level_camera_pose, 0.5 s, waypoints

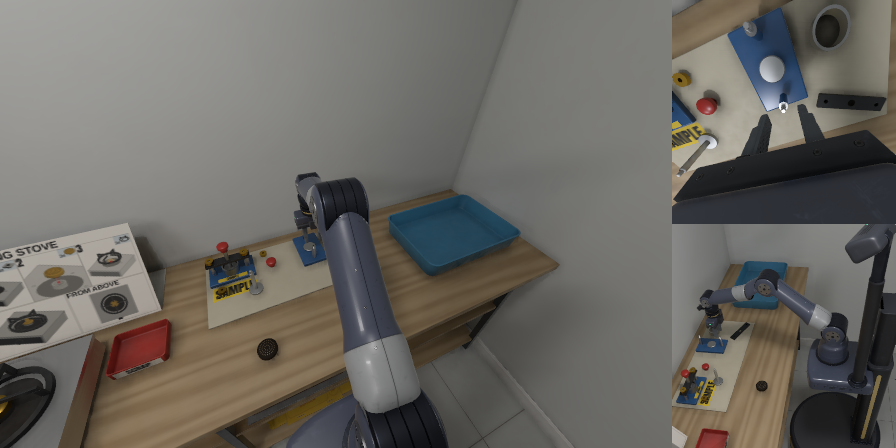R -83 633 670, 1 100 0, 94 -1 34, 40. Base. Camera 759, 0 65 76, 100 0 0
R479658418501600500594499534040 B500500500

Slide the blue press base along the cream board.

R479678417501600500594499534027
